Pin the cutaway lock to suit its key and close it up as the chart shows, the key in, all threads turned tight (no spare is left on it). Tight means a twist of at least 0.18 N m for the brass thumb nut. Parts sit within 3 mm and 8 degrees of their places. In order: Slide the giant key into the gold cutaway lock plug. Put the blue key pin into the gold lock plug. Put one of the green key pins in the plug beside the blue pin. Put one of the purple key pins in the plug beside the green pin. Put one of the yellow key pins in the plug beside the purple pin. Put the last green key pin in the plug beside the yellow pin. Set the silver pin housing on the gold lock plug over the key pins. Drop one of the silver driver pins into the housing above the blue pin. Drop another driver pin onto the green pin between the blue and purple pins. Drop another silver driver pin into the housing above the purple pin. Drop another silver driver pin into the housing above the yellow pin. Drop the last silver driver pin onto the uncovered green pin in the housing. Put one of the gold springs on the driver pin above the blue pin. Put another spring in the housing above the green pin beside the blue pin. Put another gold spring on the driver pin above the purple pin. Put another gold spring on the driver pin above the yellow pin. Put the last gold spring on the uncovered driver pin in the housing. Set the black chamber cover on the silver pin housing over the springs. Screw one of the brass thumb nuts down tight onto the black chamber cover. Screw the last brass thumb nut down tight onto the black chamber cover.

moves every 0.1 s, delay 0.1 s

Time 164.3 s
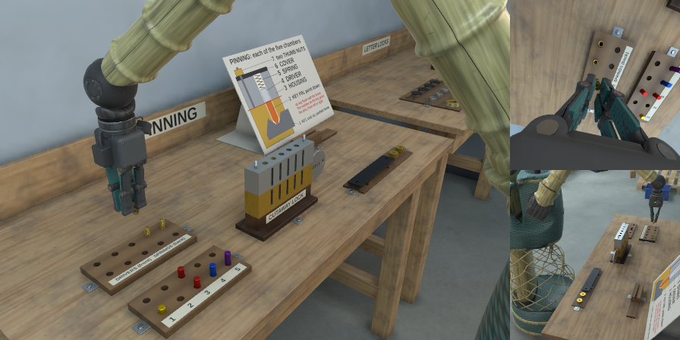C527 R439611435499600500577501436011e529488388

R545482519
R546484519
R547484520e532483503
R547483520
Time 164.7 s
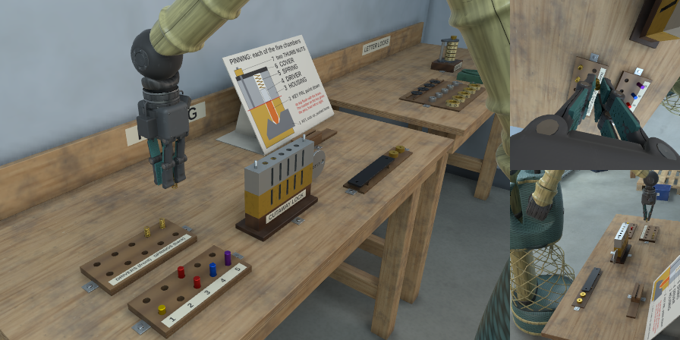C527 R458602444499600500577501436011e545478392

R547483519
R547484519
R547485520
R547485520
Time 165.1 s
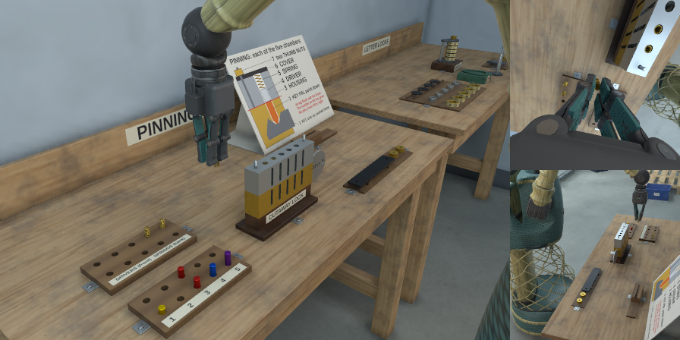C527 R479595453499600500577501436011e561471394

R547487520e532491501
R547489520
R542495518
R534503515e512497499
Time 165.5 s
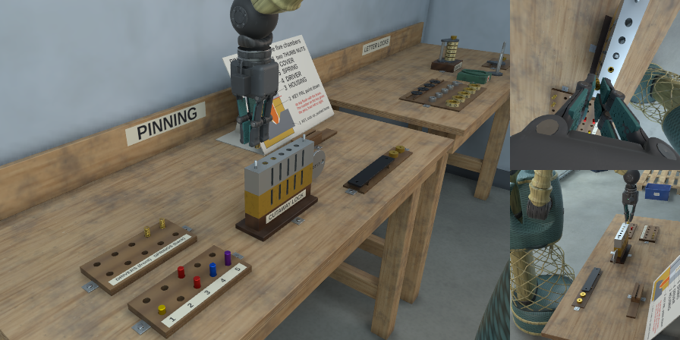C527 R499589462499600500577501437011e577467396

R522510510e498500496
R509514504
R502512500
hold
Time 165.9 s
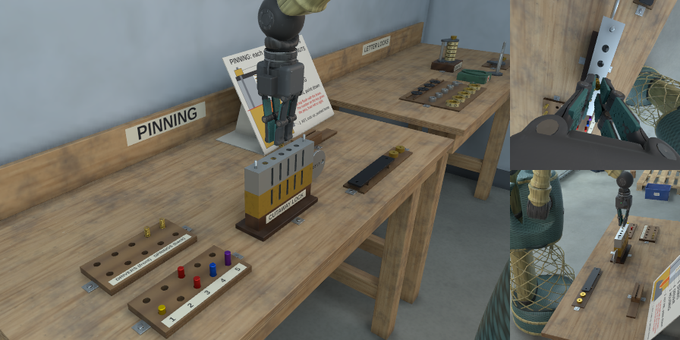C527 R509592466499600500577500436011e580466397

hold
hold
hold
R499501500
